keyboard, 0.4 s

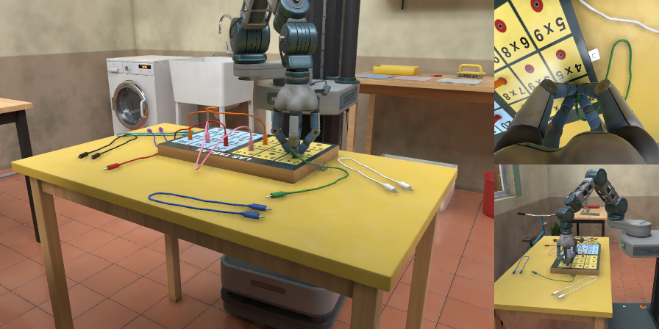R 119 286 1029, 0 100 0, -20 0 -98, 10, tips 0 -14 158, 14 0 158, 0 15 158, -15 0 158. Base. Camera 349, 0 31 95, 100 1 0

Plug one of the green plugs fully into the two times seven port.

> d4 f1 w2 x10 middle 0 -1 -1
